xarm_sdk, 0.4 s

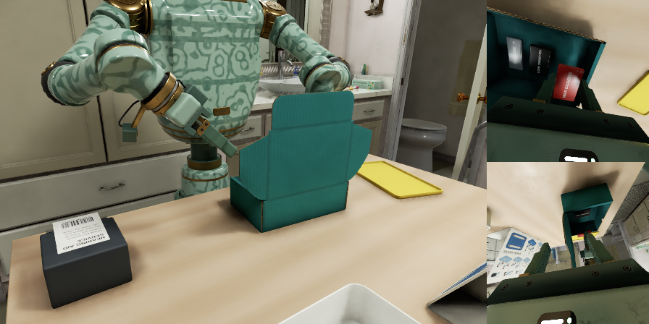R 537 -205 209, 5 71 -70, -100 6 -1, 70. L 486 77 105, -2 1 -100, 6 100 1, 44. Base. Camera 1047 -460 372, -81 49 -33, 51 86 0
right.set_servo_cartesian([537.1, -204.9, 209.1, -179.5, 45.6, -93.0])
right.set_gripper_position(542)
left.set_servo_cartesian([486.1, 77.2, 104.8, 179.6, -0.9, 176.6])
left.set_gripper_position(340)
base.move(0.0, 0.0, 0.0)

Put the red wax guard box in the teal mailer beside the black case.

right.set_servo_cartesian([537.0, -204.4, 209.2, -179.5, 45.6, -93.0])
left.set_servo_cartesian([490.9, 70.0, 30.0, 180.0, -0.5, 176.6])
left.set_gripper_position(321)
